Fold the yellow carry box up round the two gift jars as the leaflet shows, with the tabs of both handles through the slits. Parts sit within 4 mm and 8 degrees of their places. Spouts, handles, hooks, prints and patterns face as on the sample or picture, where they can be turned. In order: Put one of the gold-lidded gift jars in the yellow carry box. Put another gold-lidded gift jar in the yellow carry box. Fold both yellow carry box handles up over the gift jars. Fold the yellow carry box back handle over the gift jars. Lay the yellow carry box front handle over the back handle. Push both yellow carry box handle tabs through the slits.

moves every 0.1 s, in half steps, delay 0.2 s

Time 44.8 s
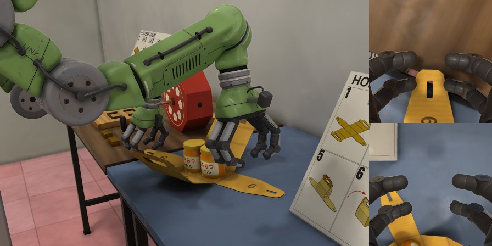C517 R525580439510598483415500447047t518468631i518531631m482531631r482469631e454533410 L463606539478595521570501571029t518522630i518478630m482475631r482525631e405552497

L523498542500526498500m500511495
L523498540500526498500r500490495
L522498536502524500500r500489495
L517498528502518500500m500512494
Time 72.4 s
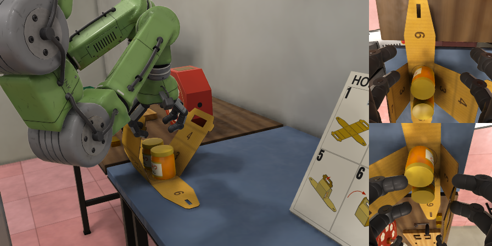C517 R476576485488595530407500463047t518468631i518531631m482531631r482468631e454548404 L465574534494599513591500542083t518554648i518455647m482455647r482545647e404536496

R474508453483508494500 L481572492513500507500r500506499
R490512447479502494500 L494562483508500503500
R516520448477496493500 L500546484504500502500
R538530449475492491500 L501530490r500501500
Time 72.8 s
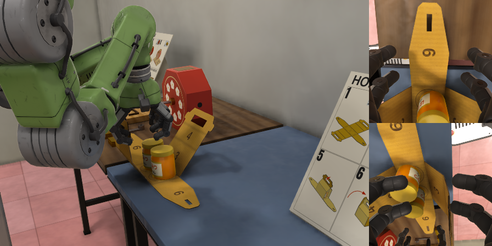C517 R470577475495598519404500471047t518468631i518531631m482531631r482468631e453546396 L459590534489597524591500542088t518553647i518449647m482449647r482551647e396545494

R559538451473488489500 L500514496500500500500i500499500
R571544453473484489500 L500504498
R567546456475486491500
R558546461479490490500
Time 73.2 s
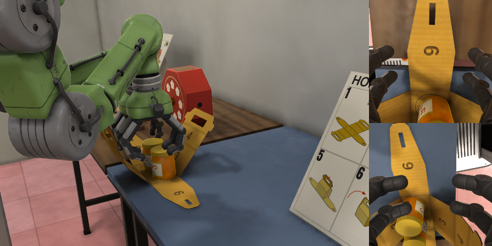C517 R479584464501600500407501464047t518468631i518531631m482531631r482468631e451542394 L459596532488596525591500542090t518553647i518448647m482447647r482553647e394547494

R547546468485494492500
R535548476489498495500
R530546478491500495500
R526544479493500495500
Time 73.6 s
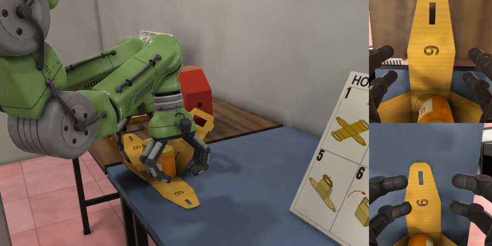C517 R491595456506599487409500458047t518468631i518531631m482531631r482468631e450542398 L459596532489596525591500542090t518553647i518447647m482447647r482553647e394547494

R520534484496500496500
R513522490496500496500
R505512495
hold
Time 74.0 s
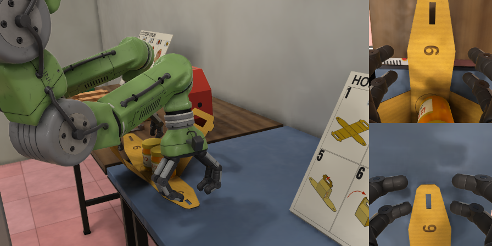C517 R496603452508598482409499458047t518468631i518531631m482531631r482468631e449545399 L459596532489596525591500542090t518553647i518447647m482447647r482553647e394547494

hold
hold
R500508500 L500512500
R502516500 L502524500
R502520500 L502534502
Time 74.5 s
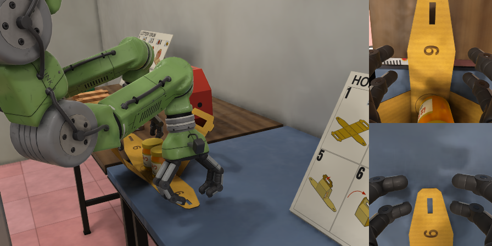C517 R497604451509598481409500458047t518468631i518531631m482531631r482468631e449545399 L459596532489596525591500542090t518553647i518447647m482447647r482553647e394547494

R502520500500498500500 L502538502
R500516500 L504528502
R500512500 L506514503
hold
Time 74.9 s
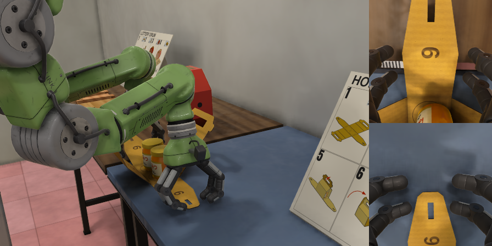C517 R497608451509598481409500458047t518468631i518531631m482531631r482468631e449547399 L460602532488596525591500542090t518553647i518447647m482447647r482553647e394549494

hold
Rm500500501
Rt500502500i500497500m500498501r500502501 L500500500500498500500
Rt500508500i500495500m500496501r500504501
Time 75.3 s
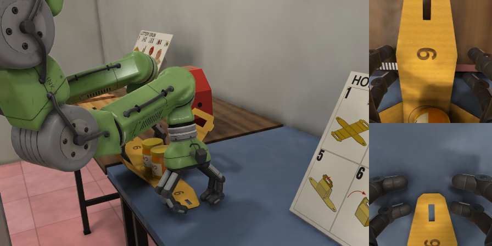C517 R497609451509598481410500457047t518468631i518531631m482531630r482469630e449547399 L461604533488596525591500542090t518553647i518447647m482447647r482553647e395549494

Rt500509500i500495500
Rt500505500i500495500m500495501r500505501
Rt500502500i500495500m500495501r500505501
Rt500501500
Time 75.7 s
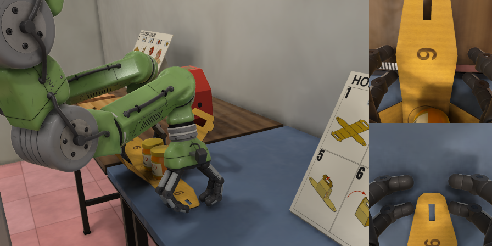C517 R497609452509598481410500457035t518476631i518527631m482529630r482472630e449547399 L461604533488596525590500543090t518553647i518447647m482447647r482553647e395549494

Rm500496501r500504501
Rt500499499i500497498m500497499r500502499
Rt500501498i500493497m500493497r500507497
Rt500504497i500489495m500488495r500511495
Rt500505497r500512495
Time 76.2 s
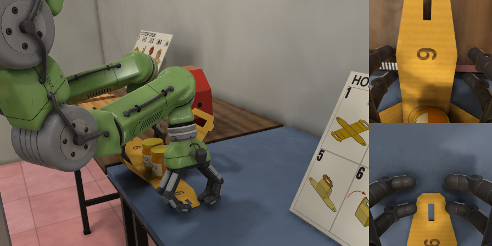C517 R497609452509598482410500457030t518477631i518522630m482525630r482475630e449547399 L461604533488596525590500543090t518553647i518447647m482447647r482553647e395549494

hold
R498502498t500501500i500499500m500489496r500511496
R498496498t500496503i500510504m500497501r500503501
R500488498i500511505 L502498500
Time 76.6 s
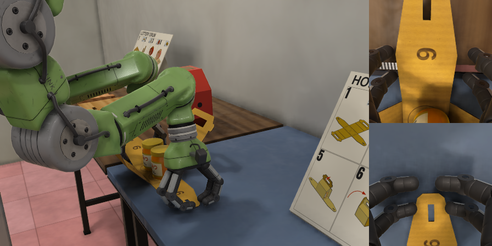C517 R497609452509598481410500457015t518481627i518512626m482525630r482475630e449547399 L461604533488596525590500543090t518553647i518447647m482447647r482553647e395549494

R506488499i500509504m500496501 L508498499
R514492500t500499501r500504500 L514500500
R524496501 L524500501
R534498500m500495499r500505499 L534500500
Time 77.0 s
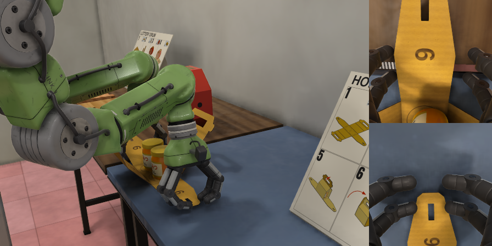C517 R498608451509598481410500457028t518478630i518521630m482525631r482475631e449547400 L461604533488596525590500543090t518553647i518447647m482447647r482553647e396549494

R546498501 L546500501
R555498502m500494498r500505498 L555500502
R557500501 L557498501
R557500501m500494497r500506498 L554498500
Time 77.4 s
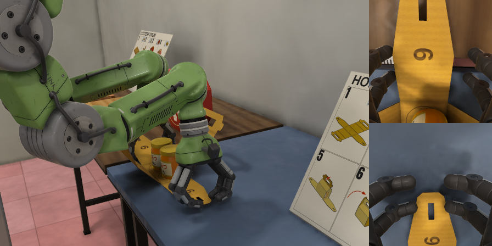C517 R505607452508598481410499457029t518477630i518522631m482525632r482476632e451547404 L468604533488596525590500543090t518553647i518447647m482447647r482553647e402550496

R551498502m500493497r500506497 L548498500
R540498501m500493496r500507497 L540498501
R526504499 L528500499
R516508498t500497500i500503500m500496496r500504497 L516498498
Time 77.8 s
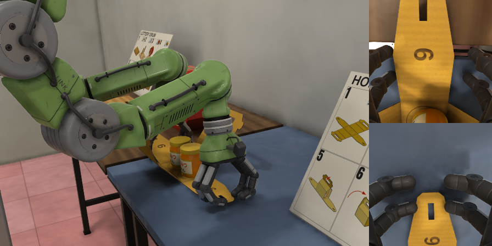C517 R517607452508598481410499457029t518477630i518522631m482525632r482476632e456548411 L480604533488596525590501543090t518553647i518447647m482447647r482553647e413550499

R506506499t500491501i500509500m500502497r500498497 L502496498
Rt500488505i500514507m500508505r500490505 L496490496t500497500i500502500m500502500r500497500
Rt500487511i500515512m500511511r500487511 L495468491494500497500t500491500i500508500m500507500r500491500
R498496500t500489511i500511511m500511511 L500442486487500493500t500488496i500512496m500511497r500488496
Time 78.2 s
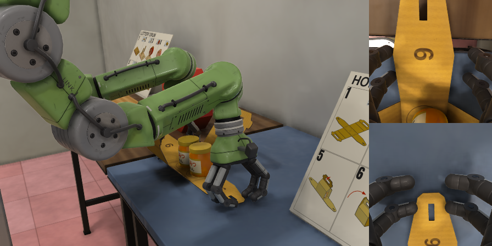C517 R521608452508598481410499457035t518474631i518525631m482525630r482476630e458549413 L485604533488596525590500543090t518553647i518447647m482447647r482553647e417550500

R498492498m500513509r500488509 L509426477481500490500t500494497i500505498m500506498r500498499
R496486496500500500500m500516507r500485507 L520420467477500489500t500499500i500506500m500506500r500494500
R494470503502500502500t500498501m500515505r500486505 L529434454477500491500t500499498i500502498m500503497r500498498
R491452513504500502500t500500499r500493502 L532458444481500492500t500498499
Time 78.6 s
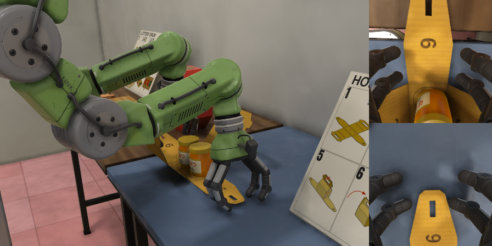C517 R522606453509598481410500457065t518459642i518541643m482533640r482466640e458548413 L485594530493598517590500543069t518542644i518457644m482456645r482543644e417546500

R485448526506500503500t500500499m500499499r500502499 L529488440485500496500
R480450537511500505500t500501499m500495498r500505498 L527510442492498497500m500500499e514504496
R479450541513500507500 L521516455496498496500e512510497
R479450541513500509500 L513512472496500496500e506508497
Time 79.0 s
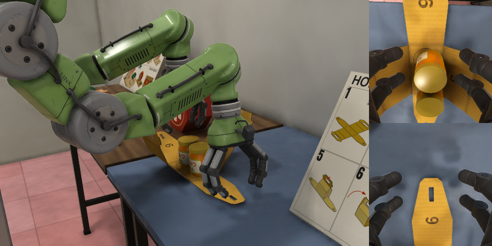C517 R520598455508599485410500457066t518459643i518541643m482546645r482454645e459546413 L492584518499600503591500543066t518542643i518459643m482459642r482541643e420540501

R479450543513500509500 L504506485e504504500
R479454541513500507500
R482464532511500505500 L498498498500500500500
R486476520508500503500 L498498500
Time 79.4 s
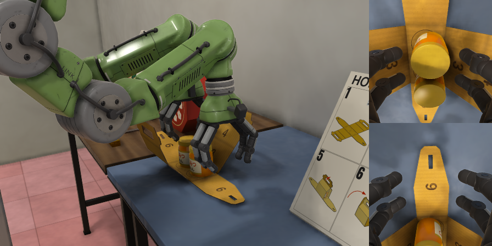C517 R516588465503600494410500457066t518459642i518541643m482542643r482459643e461542416 L495587512500600500590500543067t518541643i518459642m482459642r482541643e421542500

R495486509
R498496502
hold
hold
